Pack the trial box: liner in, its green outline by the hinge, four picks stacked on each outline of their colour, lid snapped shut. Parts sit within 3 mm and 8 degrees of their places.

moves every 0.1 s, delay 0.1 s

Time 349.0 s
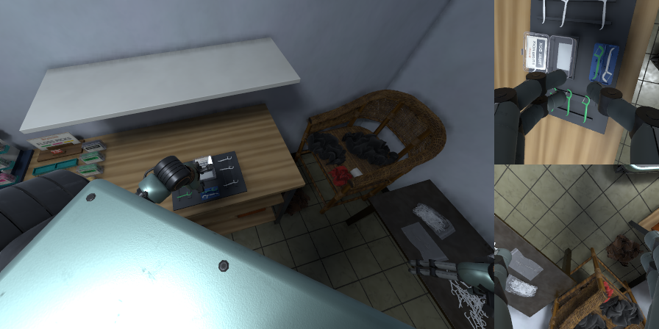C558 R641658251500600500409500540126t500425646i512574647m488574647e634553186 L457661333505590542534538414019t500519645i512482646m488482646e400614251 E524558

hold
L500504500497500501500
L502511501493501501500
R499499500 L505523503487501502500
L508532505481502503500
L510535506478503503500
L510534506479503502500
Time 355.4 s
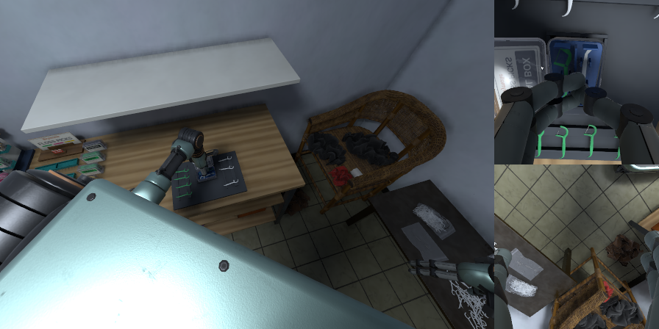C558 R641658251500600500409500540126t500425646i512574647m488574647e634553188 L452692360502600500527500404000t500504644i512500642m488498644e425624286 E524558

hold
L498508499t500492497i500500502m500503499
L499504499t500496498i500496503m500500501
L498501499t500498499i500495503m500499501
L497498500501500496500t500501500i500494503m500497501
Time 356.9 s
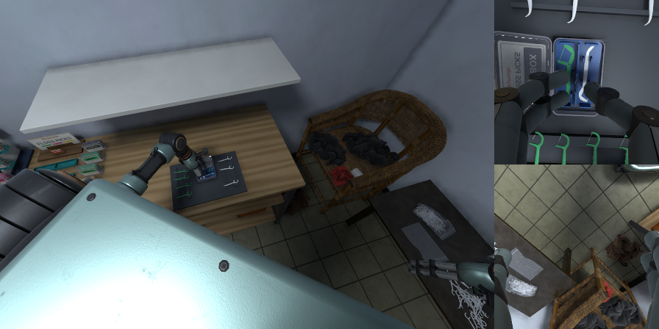C558 R641658251500600500409500541126t500425646i512574647m488574647e634553186 L450690359525596507528500404013t500516645i512485646m488485647e410618281 E524558

L500503499
L501506499
L501508499
L501507500
L501504500
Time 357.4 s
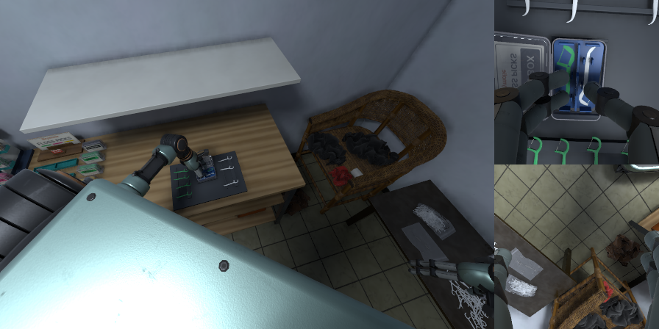C558 R641658251500600500409500540126t500425646i512574647m488574647e634553186 L451694359525596507528500404013t500516645i512485646m488485647e413619281 E524558

hold
Li500500501
Lt500496500i500503501m500504500
Li500504500m500505500
Lt500496500i500505500m500505500
Lt500501500i500505500m500505500
L499500500501500500500t500501500i500505500m500505500
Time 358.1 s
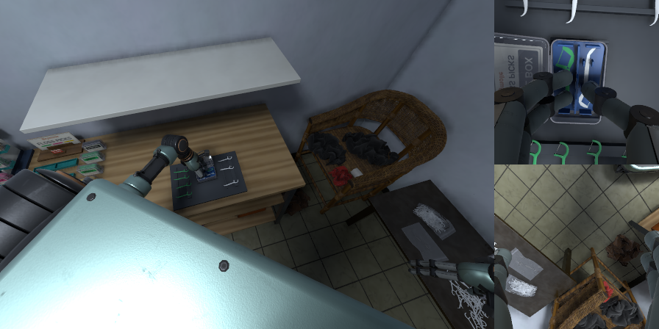C558 R641658251500600500409500540126t500425646i512574647m488574647e634553186 L451694359525596507528500404007t500513646i512489646m488489647e413620281 E524558

Li500505500m500505500
Lt500498499i500501499m500501499
Lt500494498i500502498m500502498
hold
L499500499499500502500i500502499
L498500499499500505500
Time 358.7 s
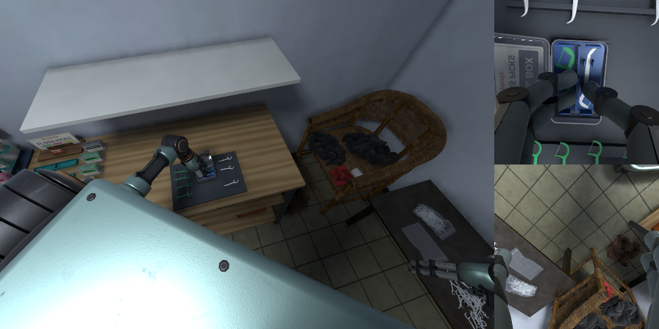C558 R641658251500600500409500540126t500425646i512574647m488574647e634553186 L451694359525596508528500404005t500514646i512492646m488493646e413620281 E524558

L499500499498500507500
L502501500498500509500
L503501500497500511500m500502500
L503501500497500511500
L503502500497500510500
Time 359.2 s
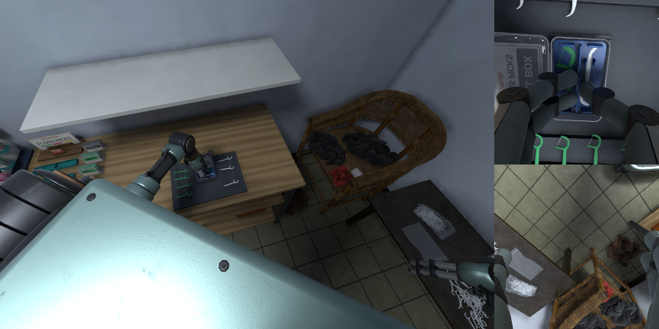C558 R641658251500600500409500541126t500425646i512574647m488574647e635553186 L451694359512599504528500404000t500511645i512493646m488494646e420622282 E524558

L503502500497500508500
L502502499498500505500
hold
hold
L498501498
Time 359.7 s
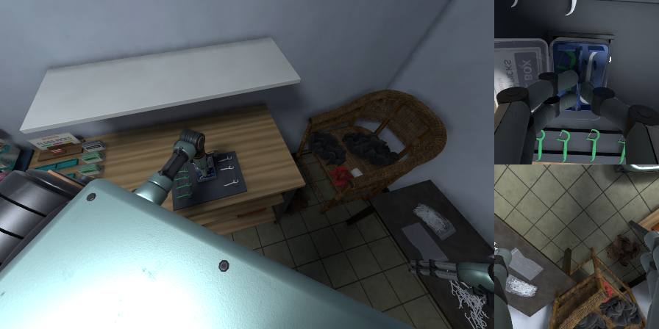C558 R641658251500600500409500540126t500425646i512574647m488574647e634553186 L452695359500600501528501404000t500511645i512493645m488494646e427624285 E524558

L497500498
L497501498
L498503499
L499504499
L500505499
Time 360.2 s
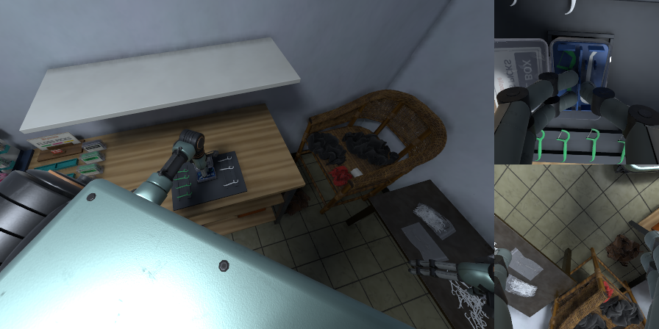C558 R641658251500600500409500540126t500425646i512574647m488574647e634553186 L452695359500600501528501404000t500511645i512493645m488494646e426624284 E524558

hold
hold
hold
L499500499500500501500
L499498499501500501500
L499498499500500504500
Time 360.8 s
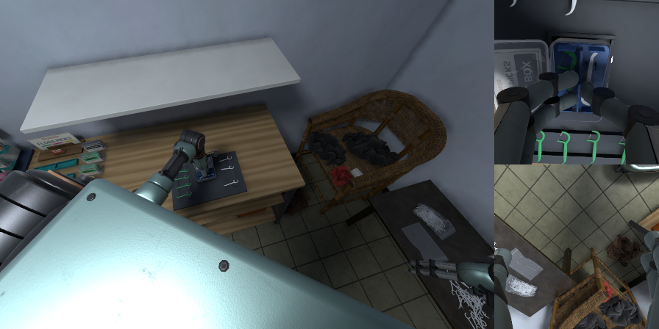C558 R641658251500600500409500541126t500425646i512574647m488574647e634553187 L452695359499600501528501404000t500511645i512494645m488494646e427624285 E524558

L500498500499500507500
L501499500498500508500
L502499500498500509500
L502500500498500509500
L502501500498500507500
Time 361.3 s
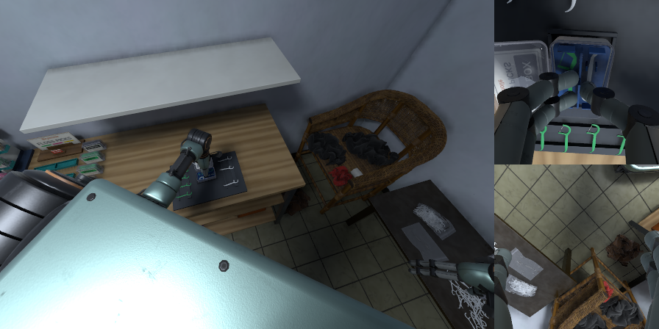C558 R641658251500600500409500540126t500425646i512574647m488574647e634553186 L452695359488599499528502404000t500511645i512494645m488494646e433626285 E524558

hold
hold
hold
Lt500499500i500501500m500501500
Lt500501500i500501500m500501500
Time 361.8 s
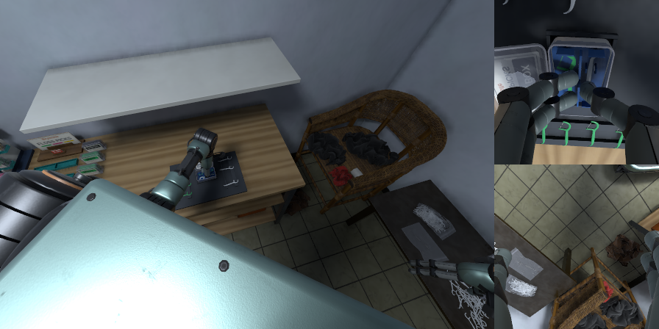C558 R641658251500600500409500540126t500425646i512574647m488574647e634553186 L453695359482598497527502404000t500511645i512493646m488494646e438626287 E524558

Lt500502500i500498500m500498500
Lt500503500i500497500m500497500
Lt500503500i500496500m500496500
Lt500501500
Li500496501
Li500496501
L499496500i500495501
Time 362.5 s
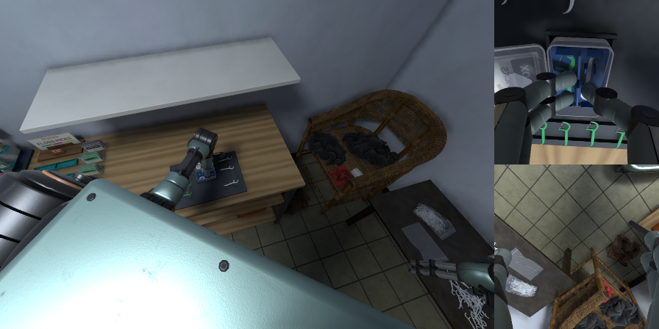C558 R641658251500600500409500540126t500425646i512574647m488574647e634553186 L453695359482598497527502404005t500513644i512492645m488490646e437626287 E524558

L499489500
L499481505502500500500t500508501i500489501m500489500
L499477513506500498500t500515501i500484501m500483500
L500477525511501495500
L501482535516502493500m500490500
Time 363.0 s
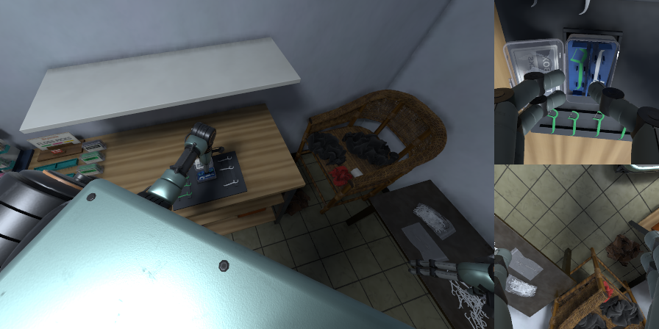C558 R641658251500600500409500540126t500425646i512574647m488574647e634553186 L453687363483599503527508404028t500523646i512478646m488479647e435625287 E524558

L501486536517501493500
L500490528513501495500t500502500m500498500
L500494516508501497500t500501500
hold
hold
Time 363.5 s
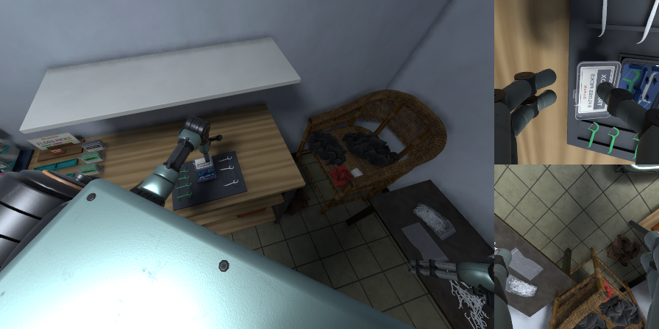C558 R641658251500600500409500540126t500425646i512574647m488574647e634553186 L454682378492597525527526407040t500529646i512472646m488472647e431624289 E524558

hold
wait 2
Lt500507502i500493502m500493502
Lt500522504i500478504m500479504
Lt500536502i500466502m500466502
Lt500534499i500466499m500466499
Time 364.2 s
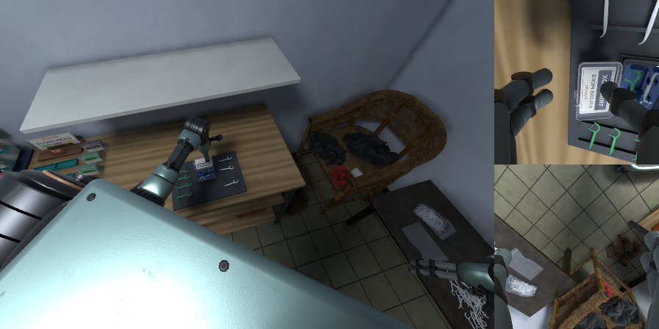C558 R641658251500600500409500540126t500425646i512574647m488574647e634553186 L454682378492597525527526407056t500537648i512464649m488464649e430624289 E524558

Lt500526496i500474496m500473496
hold
Li500493498
hold
L499500500
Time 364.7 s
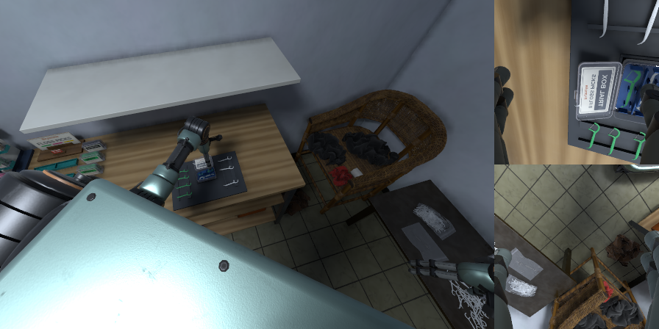C558 R641658251500600500409500540126t500425646i512574647m488574647e634553186 L454682378492597525527526407126t500574646i512427647m488427647e430624289 E524558

L499505499
L500511499
L500515498
L500515499
L500513499
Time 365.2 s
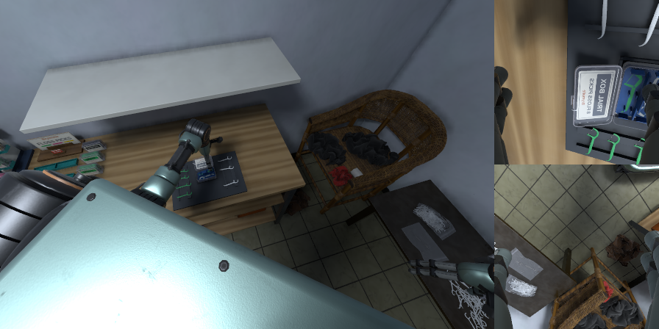C558 R641658251500600500409500540126t500425646i512574647m488574647e634553186 L454686378492597525527526407126t500575646i512426647m488426647e432624288 E524558

L500509500
L499509499
L499510499t500499500
L499510499
L499508500
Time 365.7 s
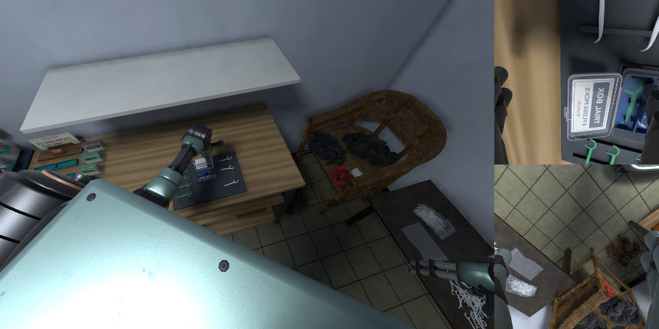C558 R641658251500600500409500540126t500425646i512574647m488574647e634553187 L454691378493597524527525407126t500576645i512426647m488426647e434624289 E524558

L498506499
Lt500498501
hold
Lt500497501
L498502499
L498498499
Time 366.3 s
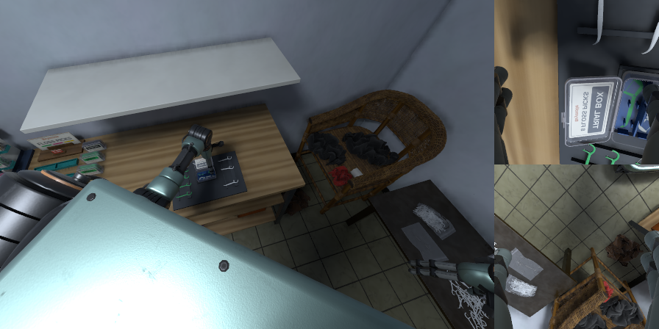C558 R641658251500600500409500540126t500425646i512574647m488574647e634553187 L454693378493597524527525407126t500576645i512426647m488426647e434624290 E524558

L498491499502500500500t500498501
L498483499
L498479496500500500500t500500501
L497482484494500498500t500501500
L496487471489500496500
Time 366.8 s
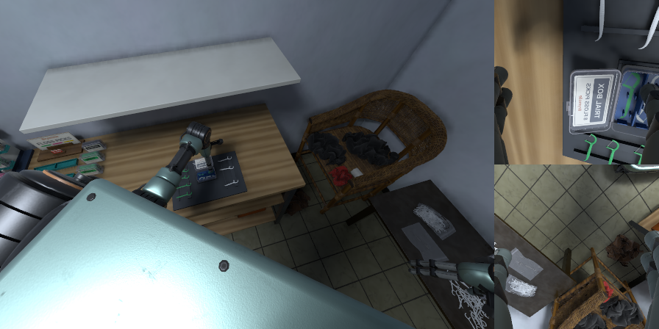C558 R641658251500600500409500540126t500425646i512574647m488574647e634553186 L454686376493597524527525407126t500574646i512426647m488426647e430624288 E524558

L494491465486500496500
L494494465486500496500
L495497473489500497500
L497498482493500498500
L499498491496500499500
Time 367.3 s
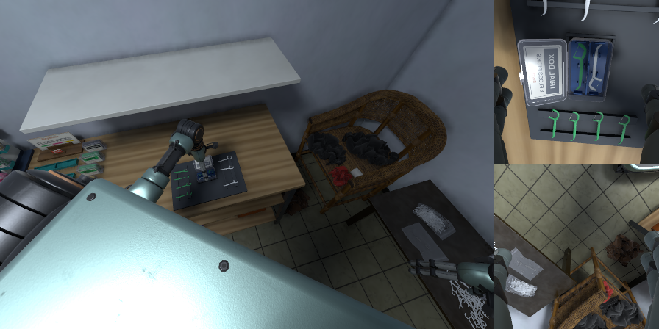C558 R641658251500600500409500541126t500425646i512574647m488574647e634553186 L452683360499600503528503404126t500575646i512426647m488426647e423623285 E524558

hold
hold
L499500499
L499500499500501500500t500496500i500504500m500504500
L497501497500507500500t500489500i500512500m500512500
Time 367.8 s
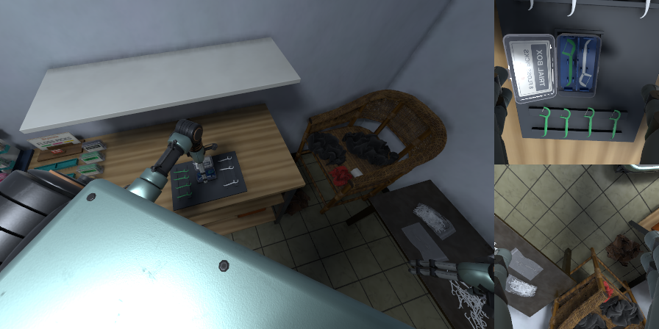C558 R641658251500600500409500540126t500425646i512574647m488574647e634553186 L452683359500600500528500404126t500575646i512426647m488426647e422623285 E524558

L495501495500514500500t500489500i500512500
L492503492500523500500t500491499i500511499m500510499
L490503490500529500500t500493499i500511499m500510499
L489504489500531500500t500494500i500512500m500511500
L490504489500532499500t500494500i500513500m500512500
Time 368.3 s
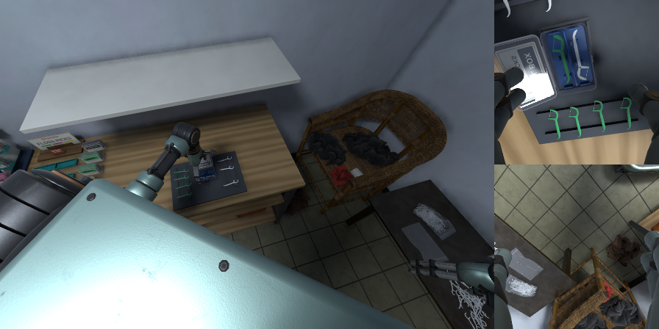C558 R641658251500600500409500540126t500425646i512574647m488574647e634553186 L449684356500600500497500400101t500561646i512443646m488442647e419622282 E524558

L490504489500532500500t500494500i500513496m500513498
L490504489500532500500t500492499i500512491m500512493
L490504490500531500500t500492500i500514485m500513487
L489504489500531500500t500491498i500511488m500512486
L489504488500532500500t500491495i500511493m500511491
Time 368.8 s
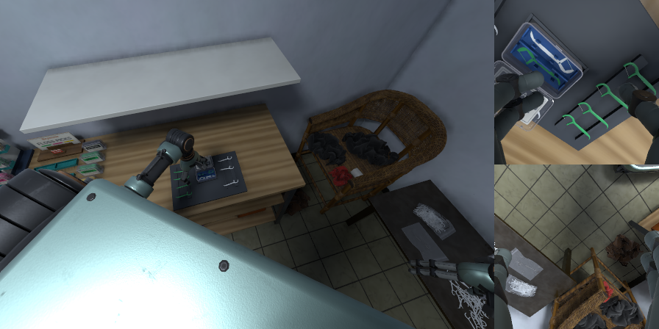C558 R641658251500600500409500541126t500425646i512574647m488574647e634553186 L444686351500600500442500418070t500550645i512464638m488462640e412620278 E524558

L490503489500532500500t500490491i500510498m500510496
L490503489500533500500t500489487i500513499m500510499
L490504489500533500500t500488489i500512500m500512500
L489504490500532500500t500491493i500505500m500507500
L490504489500531500500t500493497i500504500m500505500
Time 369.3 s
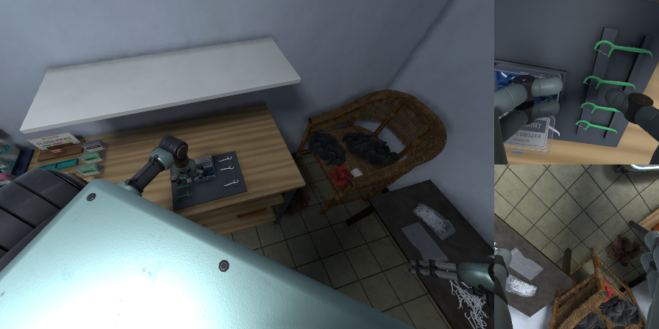C558 R641658251500600500409500540126t500425646i512574647m488574647e634553186 L439689345500600500406500465035t500533632i512482631m488479631e406617274 E524558

L490504489500531500500t500495500m500504500
L490504489500532500500t500494500
L490504490500532500500t500493500
L489504489500532500500t500493500
L490504489500532500500t500494500
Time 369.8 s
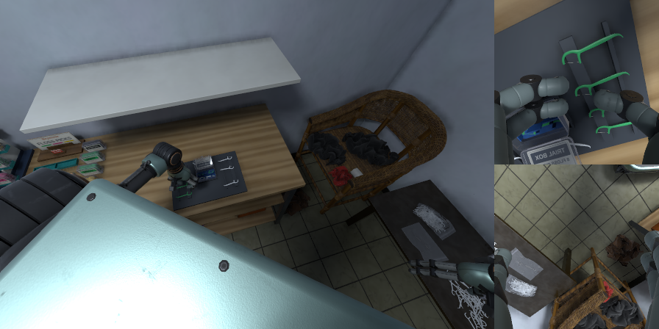C558 R641658251500600500409500540126t500425646i512574647m488574647e634553187 L434691340500600500402500522020t500523630i512485631m488485631e400614270 E524558

L490503489500533500500t500498500
L490503489500532500500t500497498i500503498m500503498
L490504489500532500500t500498500i500501500m500500499
L489504489500532500500t500496498i500503499m500503499
L490504490500531500500t500499501i500499501m500499501
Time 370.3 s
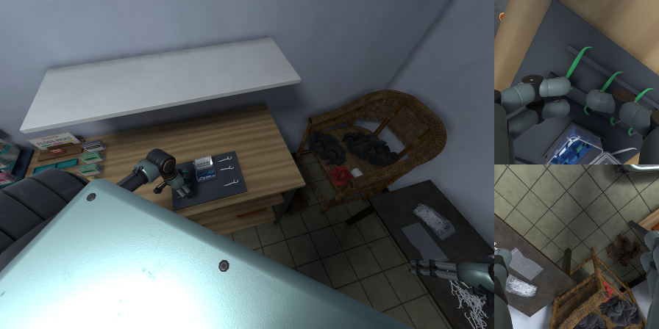C558 R641658251500600500409500540126t500425646i512574647m488574647e635553187 L429693334500600500432500573013t500517629i512487630m488487630e395609267 E524558

L491503491500526500500
L494502493500519500500i500498501
L496501495500511500500
Lm500499500
hold
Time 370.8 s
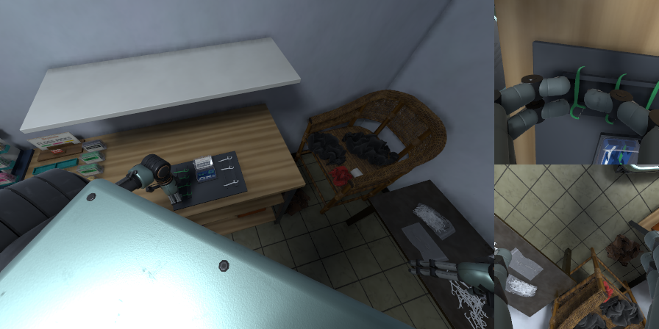C558 R641658251500600500409500540126t500425646i512574647m488574647e635553187 L426695330500600500466500594012t500516630i512486631m488486631e391606265 E524558

hold
L500507499
L500515499
L500518499
L500515499
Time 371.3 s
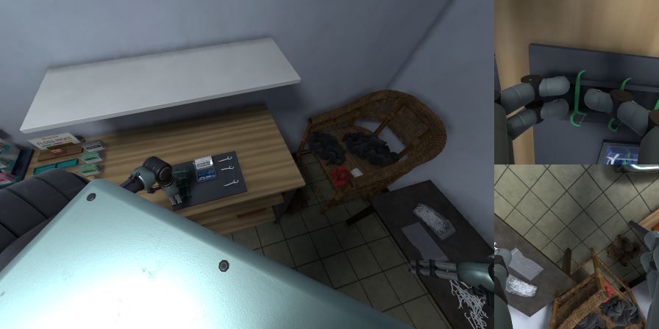C558 R641658251500600500409500540126t500425646i512574647m488574647e635553187 L426699330500600500467500594013t500516630i512486631m488485631e394609265 E524558

L499508499
hold
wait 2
Lt500495500i500505500m500505500
hold
Lt500495500i500505500m500505500
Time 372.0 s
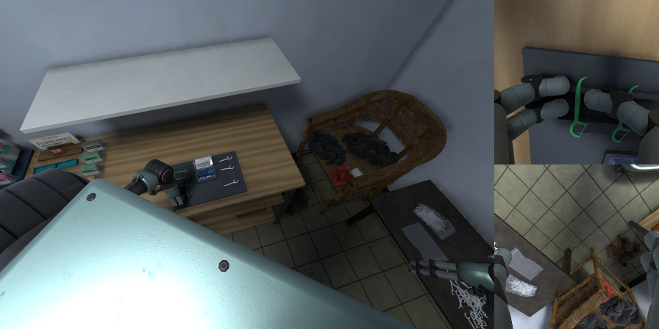C558 R641658251500600500409500540126t500425646i512574647m488574647e635553187 L426702330500600500467500594011t500515630i512487631m488486631e396611264 E524558

Lt500496500i500505500m500505500
Lt500497500i500505500m500505500
Lt500497500i500505500m500505500
L500496500t500501500i500501500m500501500
L500491500t500499498i500501498m500502498
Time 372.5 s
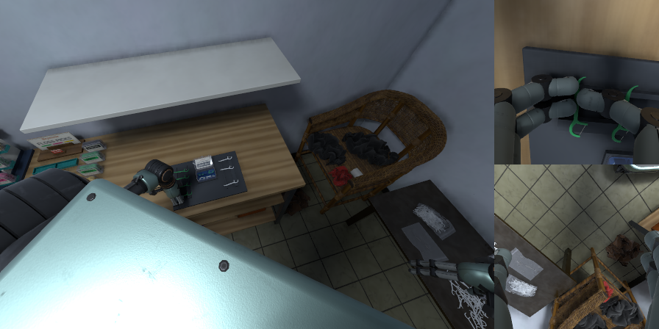C558 R641658251500600500409500540126t500425646i512574647m488574647e635553187 L426702330500600500467500594000t500509630i512494631m488493631e396611264 E524558

L500482501t500497497i500502498
L502471502500500501500
L510470511498501506500m500503498
L522479524496502512500
L532489535495501517500
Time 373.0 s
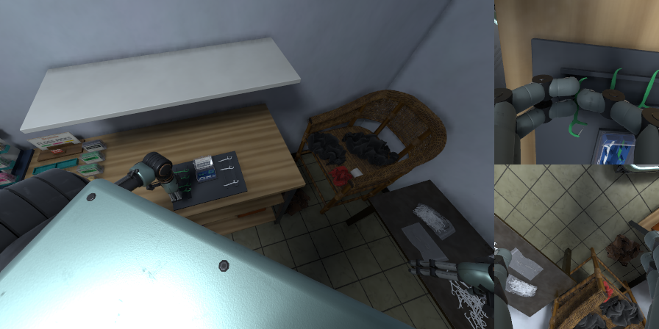C558 R641658251500600500409500540126t500425646i512574647m488574647e635553187 L427692332496600499467499594000t500509629i512494630m488493631e394608267 E524558

L537495540494501520500
L537498539493502520500
L535500536494502518500
L528500529495502515500
L517499518497502510500
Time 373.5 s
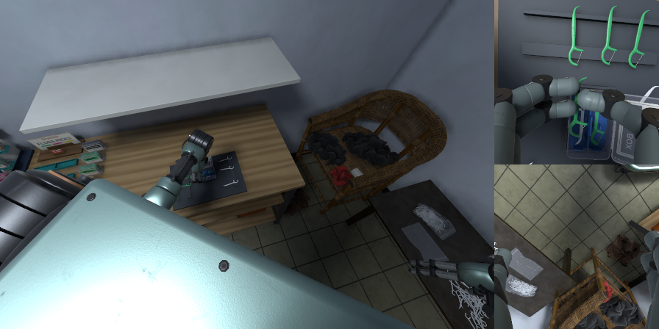C558 R641658251500600500409500540126t500425646i512574647m488574647e634553186 L443689351465593489470500595000t500509629i512494630m488493631e436627284 E524558

L509499509499501505500
L503500503500500502500
hold
hold
hold
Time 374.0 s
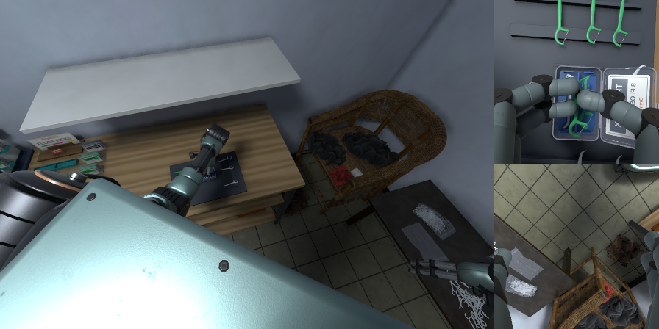C558 R641658251500600500409500540126t500425646i512574647m488574647e634553186 L449689357456589487471500596000t500509629i512494630m488493631e448625291 E524558

L498504502500500501500
L497508505
L498511506500499501500
L498512506500499501500
L499511503
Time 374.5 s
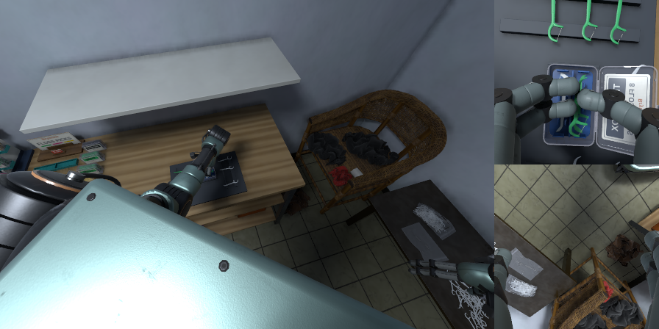C558 R641658251500600500409500540126t500425646i512574647m488574647e634553186 L448693359454588486470500595000t500509629i512494630m488493631e449624293 E524558

L500508501
hold
L500500499501500500500t500497499m500503499
Lt500499500i500501500m500501500
Lt500501500i500499500m500499500
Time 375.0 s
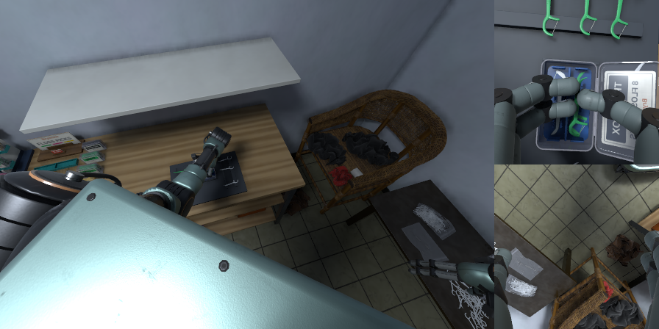C558 R641658251500600500409500540126t500425646i512574647m488574647e634553186 L448696360454588486470499595000t500509629i512494630m488493631e451623295 E524558

Lt500503500i500498500m500497500
Lt500504500i500496500m500496500
Lt500505500i500492500m500493500
Lt500504500m500495500
hold
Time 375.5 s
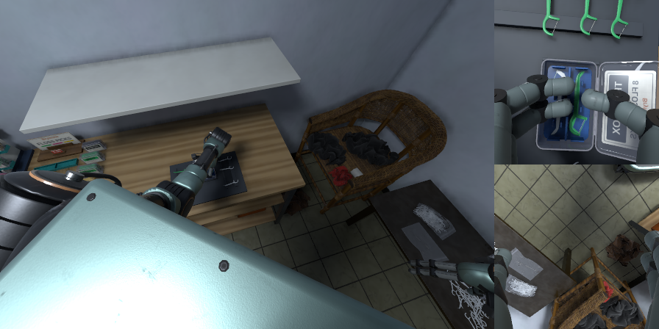C558 R641658251500600500409500541126t500425646i512574647m488574647e634553186 L448696360454588487470499595008t500514630i512489630m488488631e451623295 E524558

hold
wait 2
L499499500
L499498500
L499497500
L499495499
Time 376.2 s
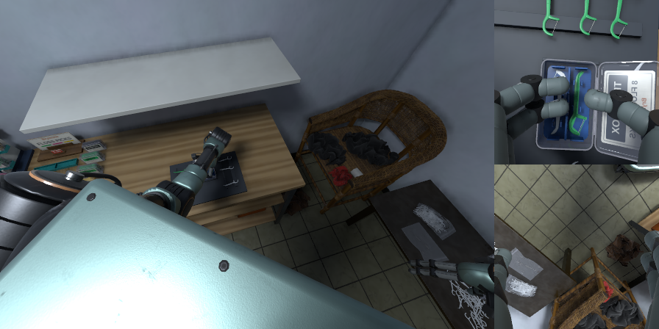C558 R641658251500600500409500540126t500425646i512574647m488574647e634553186 L448695360454588487470499595013t500516629i512486631m488486631e451623295 E524558

L499493499
L499493499
L499495499
hold
hold
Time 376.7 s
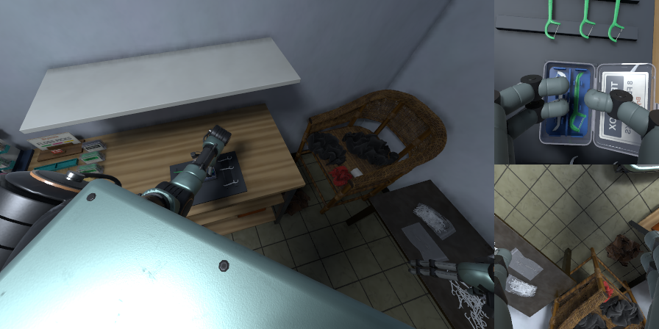C558 R641658251500600500409500540126t500425646i512574647m488574647e634553186 L448693360454588487470499595013t500516629i512486631m488486631e450624294 E524558

hold
L491500495501500497500
L482500489502499492500
L467501480505499485500
L456502472507499479500
L451503468508499477500
